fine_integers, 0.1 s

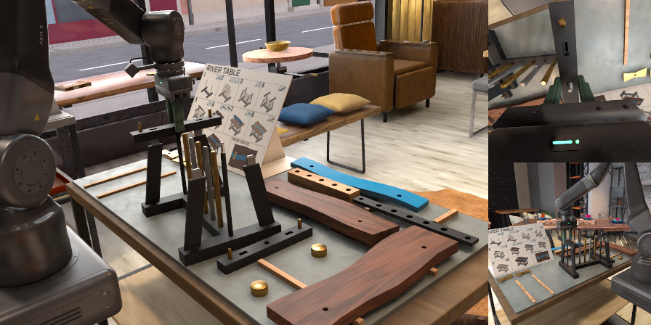R 473 165 218, 0 1 -100, 18 98 1, 30. Base. Camera -71 -845 532, 55 76 -35, 79 -61 -8
47271,16534,21810,2779,31291,84,2958,0,0,0

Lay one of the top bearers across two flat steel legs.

47165,16538,21376,2781,31305,19,45,-1,23,-1
